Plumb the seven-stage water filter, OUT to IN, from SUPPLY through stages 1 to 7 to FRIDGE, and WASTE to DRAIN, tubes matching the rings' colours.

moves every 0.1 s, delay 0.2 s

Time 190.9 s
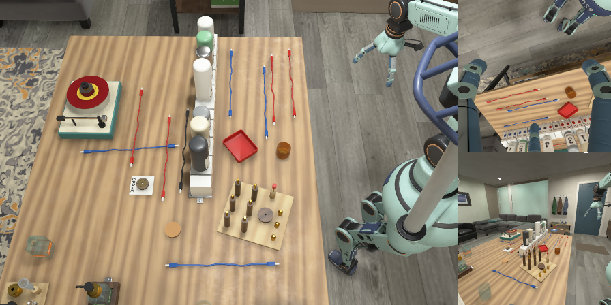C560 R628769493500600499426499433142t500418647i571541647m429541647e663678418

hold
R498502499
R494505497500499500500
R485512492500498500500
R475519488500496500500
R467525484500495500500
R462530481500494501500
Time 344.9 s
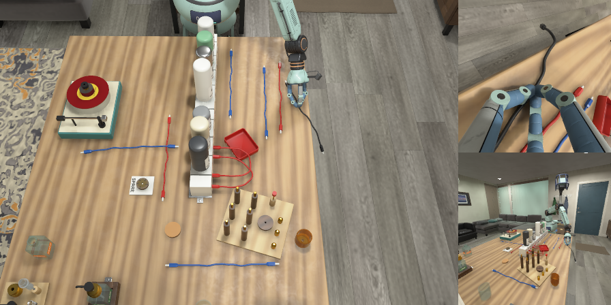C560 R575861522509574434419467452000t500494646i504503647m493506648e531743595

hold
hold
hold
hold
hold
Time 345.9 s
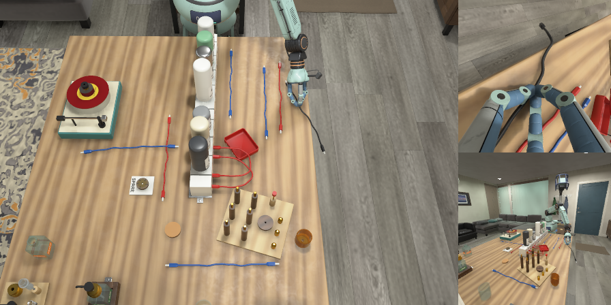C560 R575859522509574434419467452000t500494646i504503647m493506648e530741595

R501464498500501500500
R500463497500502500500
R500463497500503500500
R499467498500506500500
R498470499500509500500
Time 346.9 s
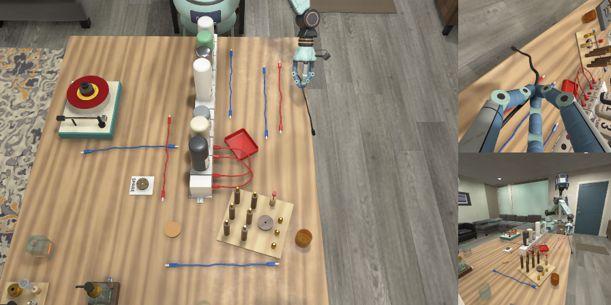C560 R574824520496574433411467469000t500494646i503503647m493506648e525721603

R498499504500520500500
R498507505500518501500
R499513505500515501500
R500516506500509500500
R500518506500504500500
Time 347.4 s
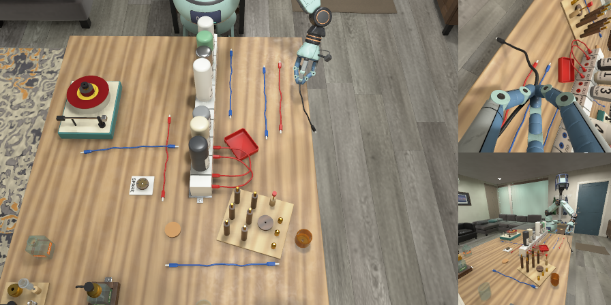C560 R572823522474574438406467499000t500494646i503503647m493506648e530726604

R500518506
R500520506500501500500
R500520506
R500520507
R501520507
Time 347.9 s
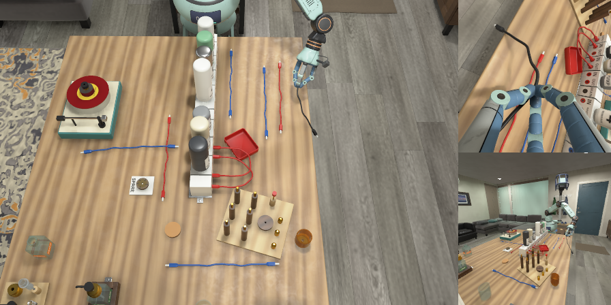C560 R572833525470574440406467506000t500494646i503503647m493506648e534733603

R501521508
R500521509
R500522509
R501523510
R501523510
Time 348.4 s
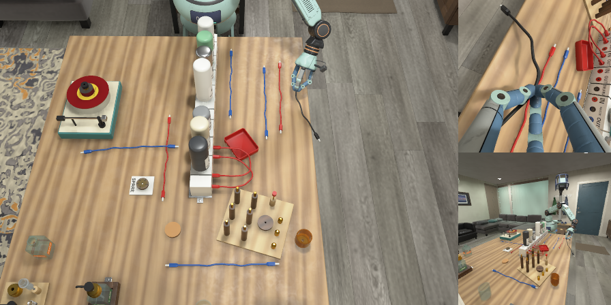C560 R572844529470574440406467506000t500494646i503503647m493506648e537738603

R500524510
R500523509
R500520508
R501516507
R500512505
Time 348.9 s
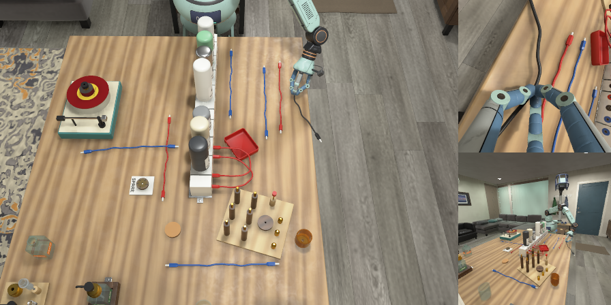C560 R572857534470574440406466506000t500494646i504503647m493506648e540745603

R500507503
hold
hold
hold
hold
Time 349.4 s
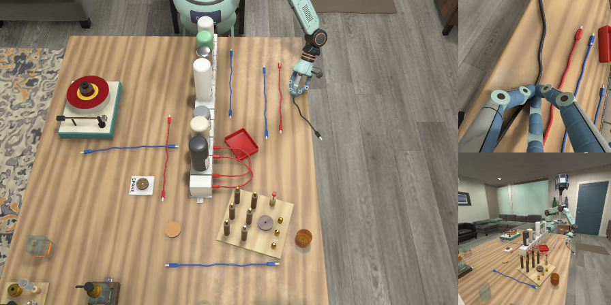C560 R572861536470574440406467506000t500494646i504503647m493506648e542749604

R500500502
R500500504500501500500
R499500508500503500500
R498499512500505500500
R497499516500506500500
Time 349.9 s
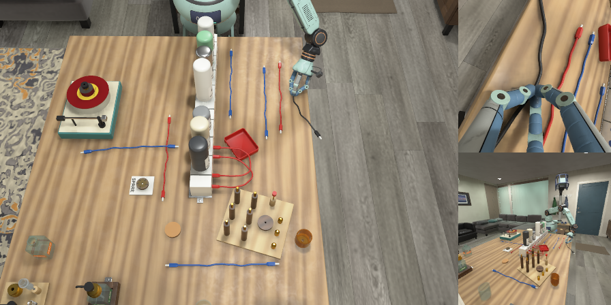C560 R572861538469574441406467507000t500494646i504503647m493506648e542749604

R496499518500507500500
R497499518500507500500
R498499518500507500500
R498499518500505500500
R499500518501503500500
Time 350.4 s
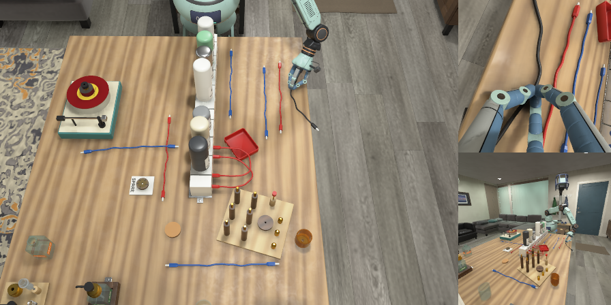C560 R570861547463574444407467518000t500494646i504503647m493506648e544747607

R501500519501502500500
R502500519
R502500518
R503500519
R502500519500499500500
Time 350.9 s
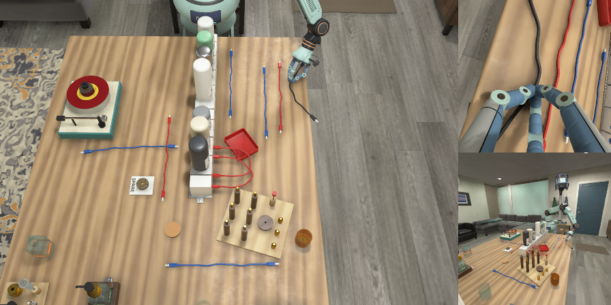C560 R570860557461575446408467522000t500494646i504503647m493506648e546745611

R503501518500497500500
R503501519500496500500
R502502519500495500500
R503502517500494500500
R502501513500495500500
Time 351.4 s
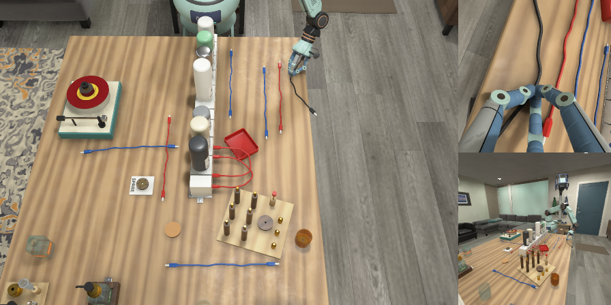C560 R572861567463574444407467517000t500494646i504503647m493506648e548742616

R501500509500496500500
R501501506
hold
hold
Rt500522485i472483475m529481474
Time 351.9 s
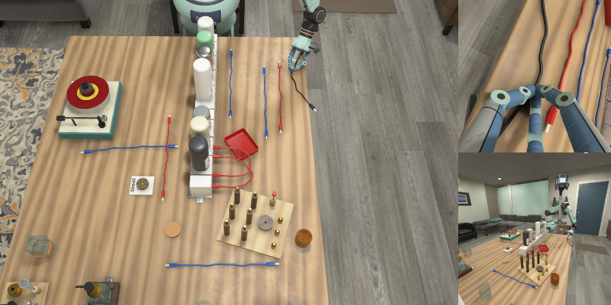C560 R573861573467574442406467511000t500494646i504503647m494506648e549740620

Rt500526482i468480470m533479469
R500500500t500530477i464478461m538476460
R500496499t500533474i461476455m540475455
R500491497t500534471i460476451m542474450
R499482494t500530477i463478460m538476460
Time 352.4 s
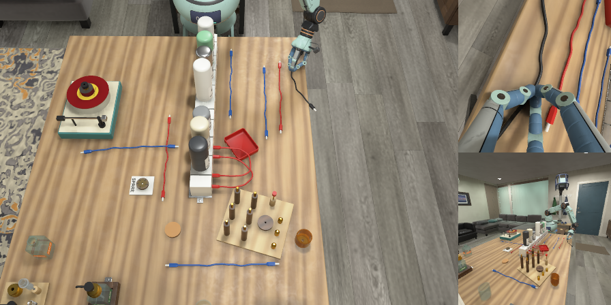C560 R573861573467574442406467511000t500494646i504503647m494505648e549740620

R497473491t500525482i468481469m533479469
R497464488500499501500t500520487i474484478m527483477
R497460486t500518489i476485481m525484480
R496459483500499500500
R495459480500497500500
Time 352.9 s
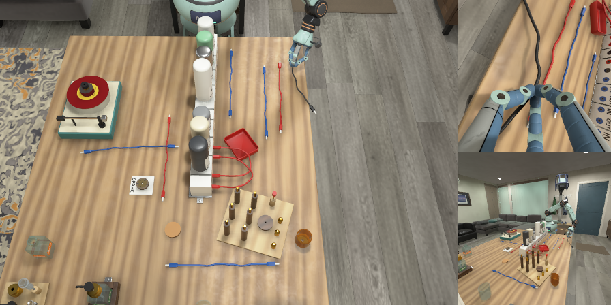C560 R572847568468574441406467510000t500494646i504503647m494505648e545731620

R495461478500496500500
R495462477500496500500
R495462477500496501500
R495462477500496501500
R495462476500497500500t500522486i472483475m529481475
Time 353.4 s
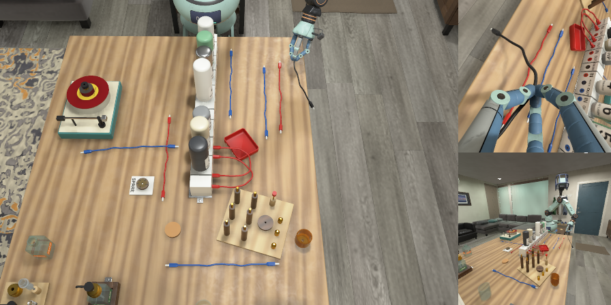C560 R570826556472575440406467504000t500494646i504503647m494505648e534716618

R495465476499497500500t500525482i468481469m533479469
R496471476499497500500t500529479i465479464m536477463
R497478475500498500500t500528480m536478464
R498484473t500523485i471482474m530481473
R499488471t500518489i476485481m525484480
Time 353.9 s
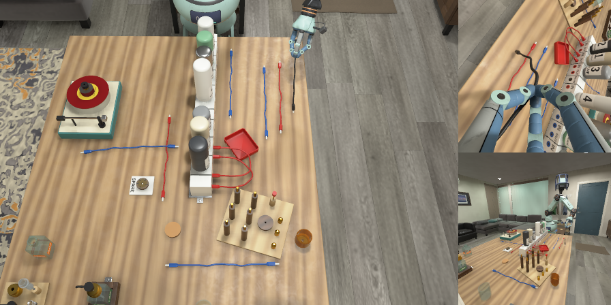C560 R567808543475575438406467498000t500494646i504503647m494505648e524708617

R499492472
R498493472499499500500
R498492472
R499492473
R499494477
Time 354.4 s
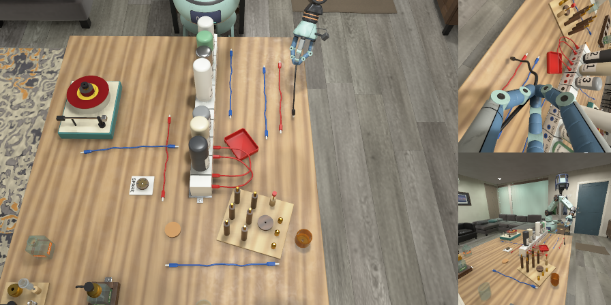C560 R567802528476575438406467497000t500494646i504503647m494505648e522710612

R499494481
R499496487
R499498493
R500499497
hold
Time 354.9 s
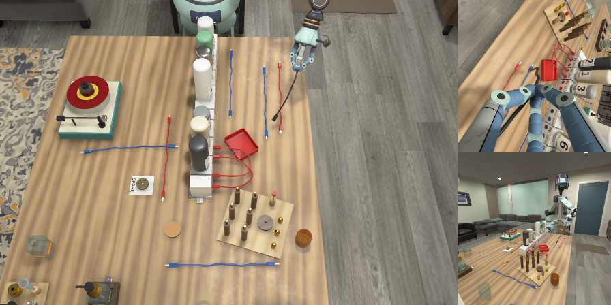C560 R566799517476574438406467497000t500494646i504503647m494505648e522714608

hold
hold
hold
hold
hold
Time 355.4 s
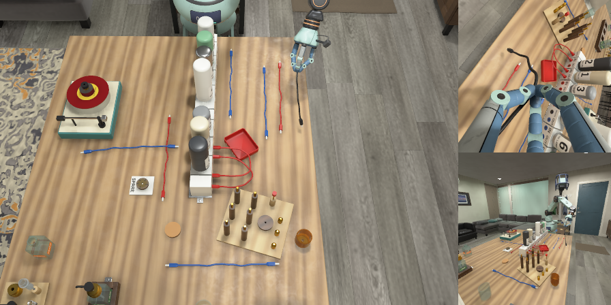C560 R566799517476574438406467497000t500494646i504503647m494505648e522714607

hold
hold
hold
hold
hold
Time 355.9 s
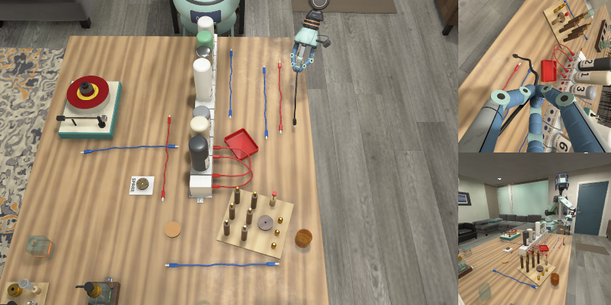C560 R566799517476574438406467497000t500494646i504503647m494505648e522714607

hold
hold
hold
hold
hold
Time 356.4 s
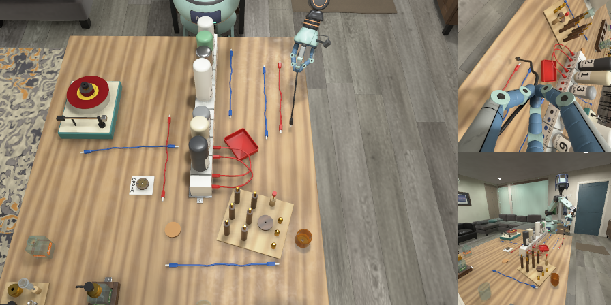C560 R566799517476574438406467497000t500494646i504503647m494505648e522714607

hold
hold
hold
hold
hold
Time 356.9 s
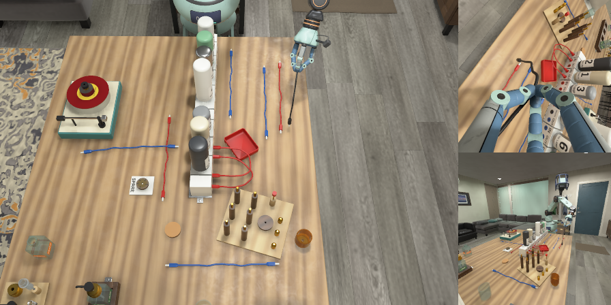C560 R566799517476574438406467497000t500494646i504503647m494505648e522714607

hold
hold
hold
hold
R500501500
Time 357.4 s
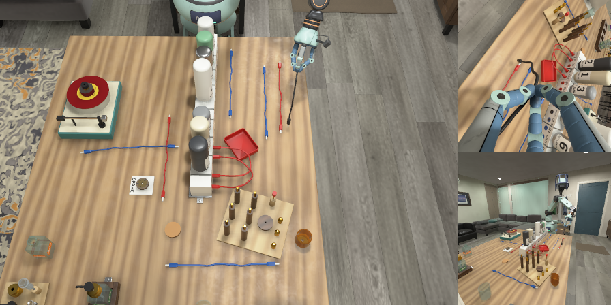C560 R566799517476574438406467497000t500494646i504503647m494505648e522714607

R501503500500501500500
R501507500
R501511501500501500500
R500514501500501500500
R501515501500501500500
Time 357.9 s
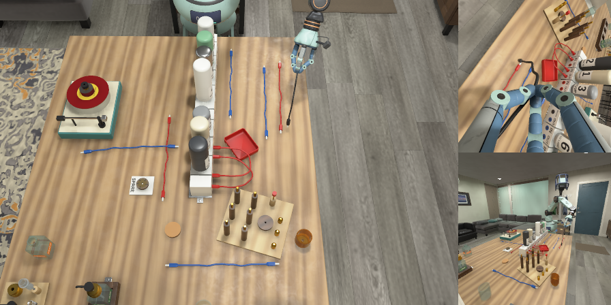C560 R566801517475574438406467498000t500494646i504503647m494505648e522715607

R501516500500502500500
R501516500
R501516501500501500500
R501516503500502500500
R501518506
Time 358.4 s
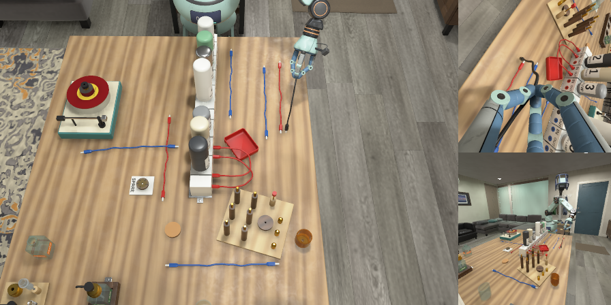C560 R567810518474574439406467500000t500494646i504503647m494505648e525719605

R501520509
R501522512
R501524515
R502524516
R502524517
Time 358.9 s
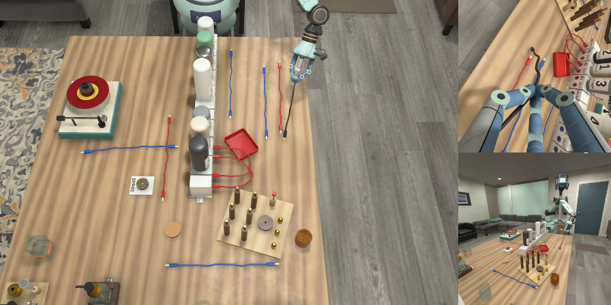C560 R567820522472574439406467502000t500494646i504503647m494505648e528723604

R502524517
R502525517
R502524517
R503524518
R503524518
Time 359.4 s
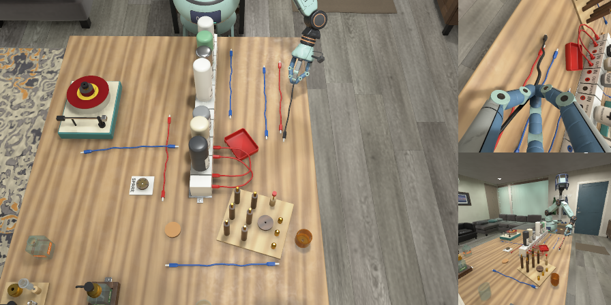C560 R568834531472574439406467502000t500494646i504503647m494505648e532727605

R502523517
R502523517
R503523517
R503522517
R502521517500499500500
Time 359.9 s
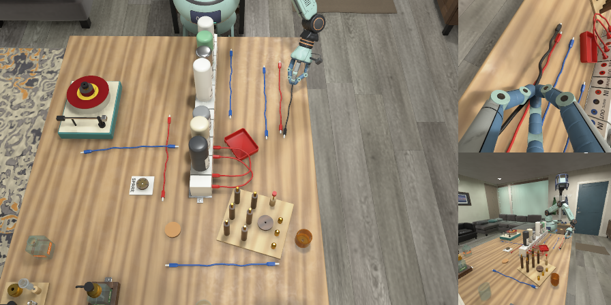C560 R569847541472574439406467502000t500494646i504503647m494505648e537733607

R502521518500498500500
R502519517500497500500
R502517515501497500500
R501514512
R501509508500499499500
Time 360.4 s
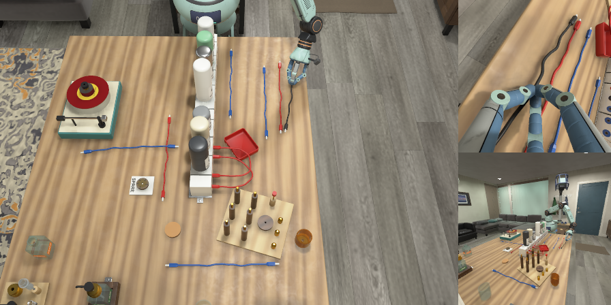C560 R570858550474574438406466499000t500494646i504503647m494505648e542738609

R501506505500499499500
hold
hold
Rt500522486i472483475m529481475
Ri471482474m529481474
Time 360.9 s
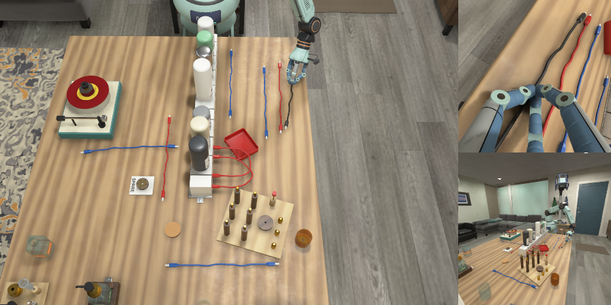C560 R571861553476575438406467497000t500494646i504503647m494505648e544740610

hold
Rt500511492i483489485m518488484
Rt500489498i506503496m496501495
Rt500474500i524512499m479510498
Rt500472501i527515500m476512499
Rt500473502i522513502m479511502
R500502501500500501500t500476502i510506501m485507502
Rt500479503m488505502
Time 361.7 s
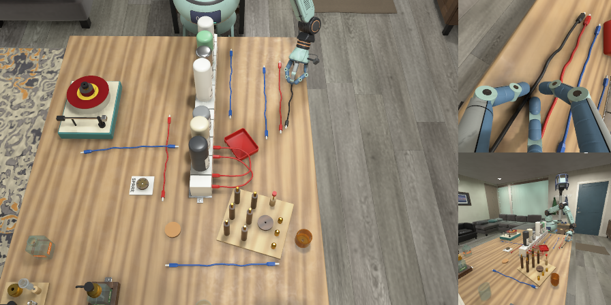C560 R571861553476574438406467497026t500480644i519511646m482511645e543740610

Rt500481503m489504502
Rt500486504i499499500m494501502
Rt500500502i491495497m506495499
R501504500t500509499i482490493m515489495
R500502499t500514496i477487489m522485490
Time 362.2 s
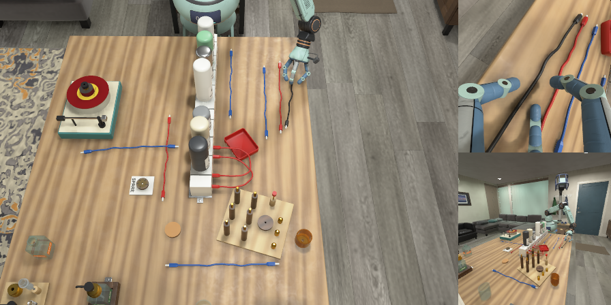C560 R571860553476574437406467498049t500468643i529517646m473517645e543739611

R497495499t500495503i507504502m493503502
R495486497
R489478493499500500500i518510507
R482472488499501500500
R475467484498502501500t500499500m497502501
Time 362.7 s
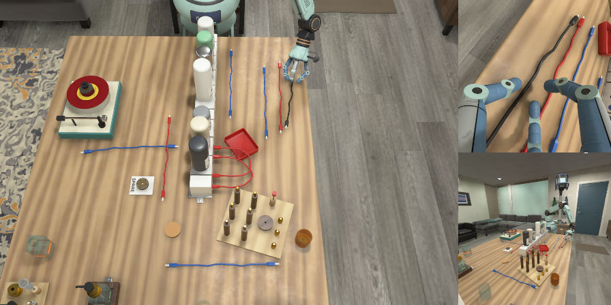C560 R569856553475574438406467497043t500468646i524514645m476514645e542737611

R470464480498502502500
R468463479498502502500
R467462478498502501500
R467462478497502501500
R467463478497502502500
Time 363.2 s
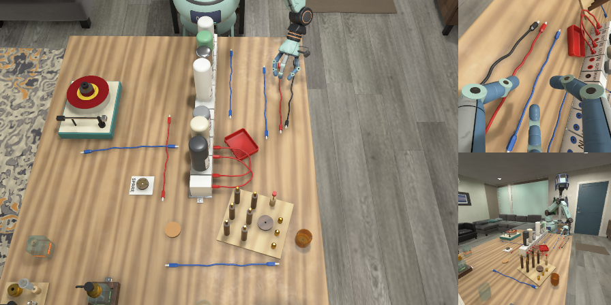C560 R555838543473572436406465501052t500466646i529517646m471517647e531722608

R467463479498503502500
R466461478498503501500
R467462478497502501500
R468463478497502502500
R467462478498502502500
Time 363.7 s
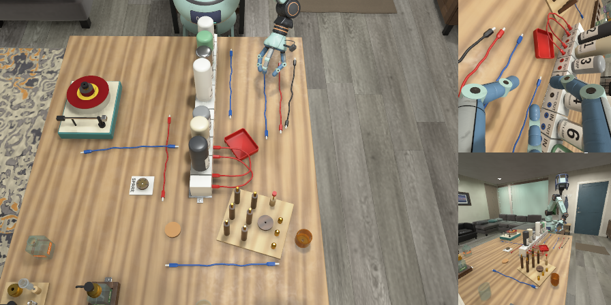C560 R536817530469568434407464506052t500466646i529517646m471517647e515708608

R467463479498502502500
R467463479497502502500
R468463478497502501500
R467462478498502501500
R467462478498502502500
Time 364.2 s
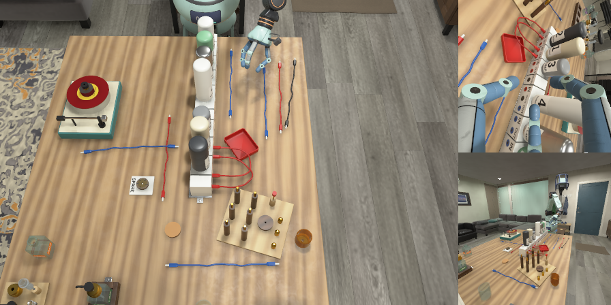C560 R518796518465564432408462511052t500466646i529517646m471517647e501698611

R467462478497503502500
R467462478497503502500
R468463479498502502500
R468463479498502501500
R467462479497502501500
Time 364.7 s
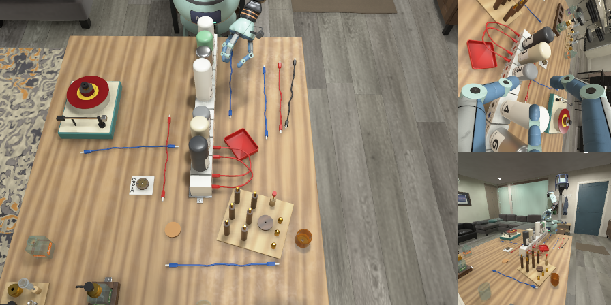C560 R500775506460561431410460516052t500466646i529517646m471517647e490692615

R467463479497502502500
R468462478497502502500
R468462478498502502500
R467462478498502502500
R467463478497502502500
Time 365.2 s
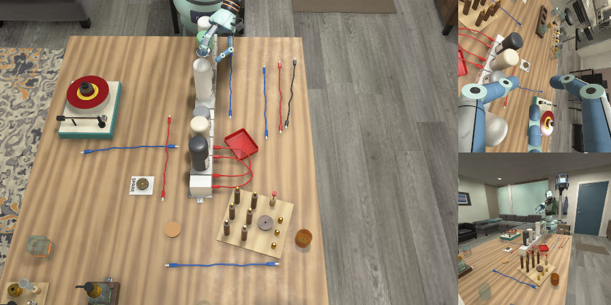C560 R482755494457557430411459521052t500466646i529517646m471517647e483690616

R468465479497502501500
R468469480498502501500
R470483483
R473500486500501500500
R477521490502501499500
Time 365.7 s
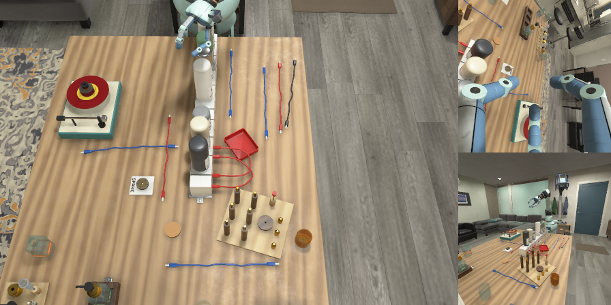C560 R465736483453554430413458526052t500466646i529517646m471517647e479692613

R479538493503501498500
R479547494503501498500
R480550495504501498500
R480552496504500497500
R480552496504500497500
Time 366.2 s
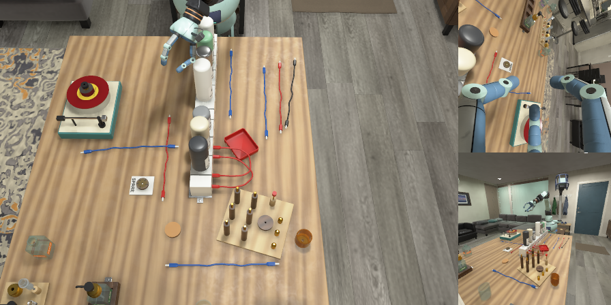C560 R452753478453558433412459525052t500466646i529517646m471517647e475697606

R480551496504501497500
R481550496504501497500
R480551496504500497500
R480551496504500497500
R480550496504501497500
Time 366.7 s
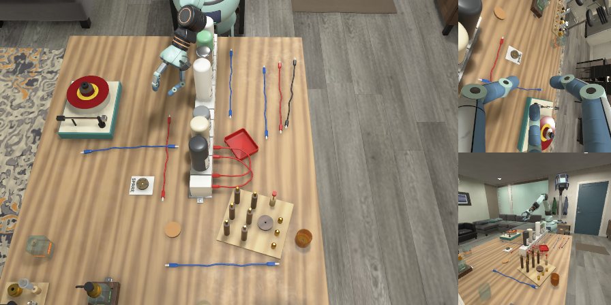C560 R441781476456566439411462523052t500466646i529517646m471517647e471705596

R480550496504501497500
R481551496504500497500
R480550496504500497500
R480550496504500497500
R480550496504501497500
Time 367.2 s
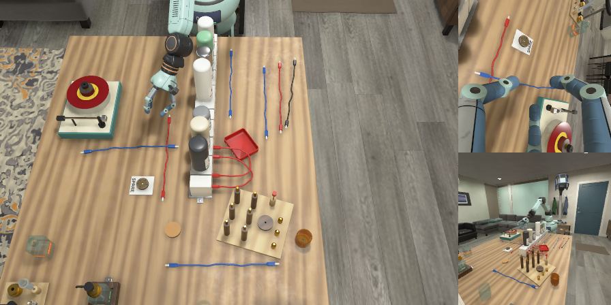C560 R431809474459573445409465521052t500466646i529517646m471517647e465718585

R481550496503501497500
R481550496503500497500
R484545495504500498500
R487542495504500498500
R492534496503501497500
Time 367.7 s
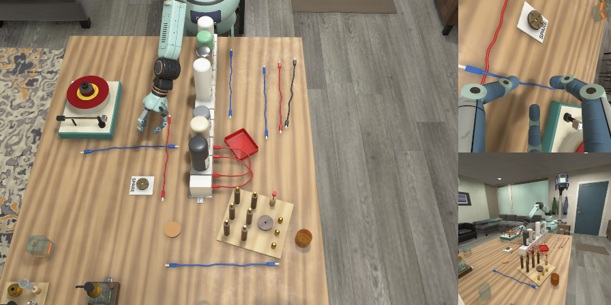C560 R420836472463579451407469520052t500466646i529517646m471517647e457737576

R496525496502501498500
R498515497502500499500
R499509499
R499504499
hold
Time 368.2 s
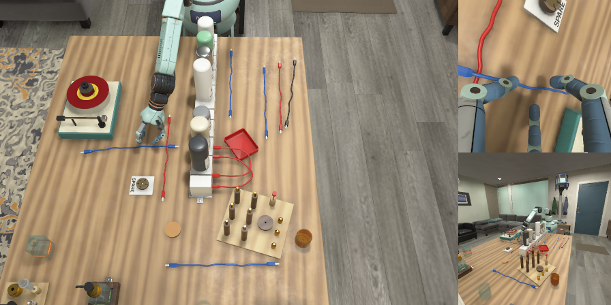C560 R417851470465583456406471519052t500466646i529517646m471517647e454754572

R500500500
hold
Rt500505500i495497500m506497500
R499502500t500512500i490494500m510494500
R498505499500500499500t500509500i493496500m507496500
R496509499t500510497i488493496m513492495
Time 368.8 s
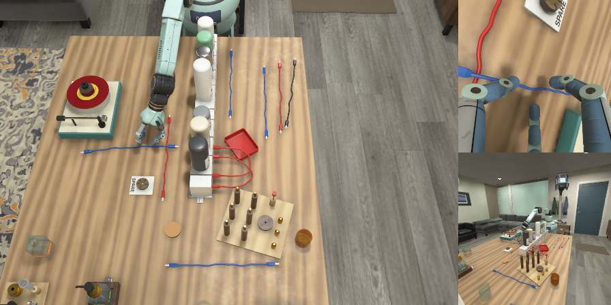C560 R417852470465583455406471519047t500468646i528516646m473516647e454755572

R494512499t500503500i497498500m503498500
R494512498t500510496i487493494m514492493
R496511499t500499502i502501502m498502502
R498507500t500508497i490494495m511494495
R500504499t500496503i506503504m493504504
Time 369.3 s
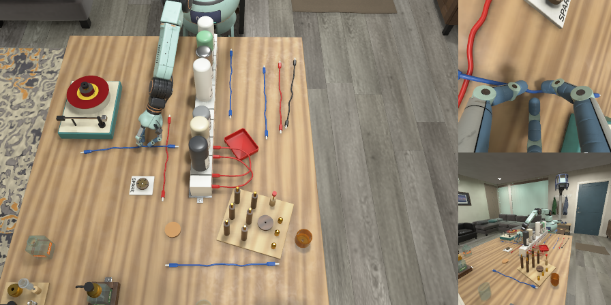C560 R415857470466583456406472519018t500482644i514508644m486508644e452760571

Ri504503502
R500501500
Rm496502501
Rt500499500
hold
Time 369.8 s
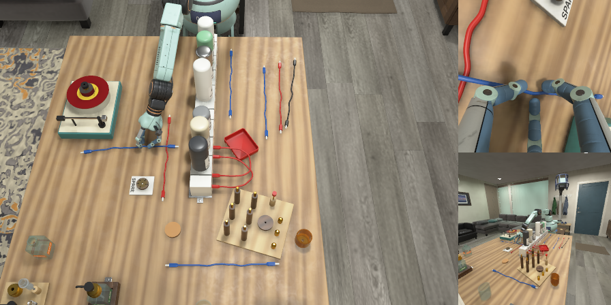C560 R414859469466583455406472519026t500479647i518511646m482511647e452763571

R500501500
R500502500
R500503500
R500503500
R500503500
R500503500
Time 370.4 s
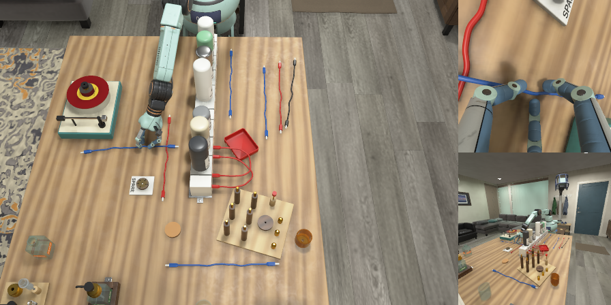C560 R414860469466583455406472519028t500478647i519511646m481511646e452763571

R500503500
R500503500
R500500500t500499500
hold
Rt500498500
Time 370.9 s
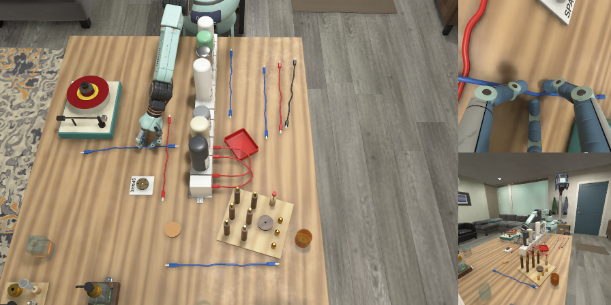C560 R414861469466583455406472519027t500479646i519511646m481511646e452764571

hold
hold
hold
Rt500499501
hold
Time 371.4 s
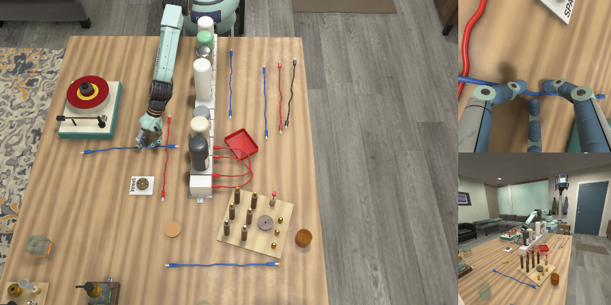C560 R414860469466583455406472519028t500478646i519511646m481511646e452764571

Rt500503500i497498500m504498500
R500502500t500504500
R500503500t500505500i497498500m504498500
R500503500t500504500i496498500m504498500
R500503500t500504500i497498500m504498500
